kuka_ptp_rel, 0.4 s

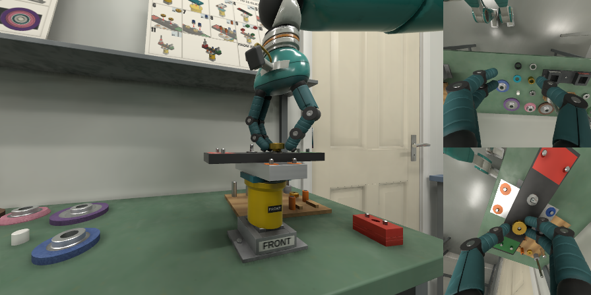R joints 126 82 -78 124 114 -91 43, 396 -200 168, 1 0 -100, 89 45 1, 24, tips 0 -20 145, 12 21 146, -12 21 147. L joints 144 90 -82 131 129 -96 -19, 320 210 233, 0 -1 -100, 4 100 -1, 64, tips 0 41 145, 12 -40 147, -12 -40 147. Torso joints 408. Base. Head -18 0. Camera 185 -28 159, 95 -31 0, -31 -95 0

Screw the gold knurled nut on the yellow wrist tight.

R: GRIP(5.5)
R: SET_thumb({thumb_x 0.0, thumb_y 10.8, thumb_z -3.7})
R: SET_index({index_x 0.0, index_y -8.6, index_z -2.8})
R: SET_middle({middle_x 0.0, middle_y -7.4, middle_z -2.4})
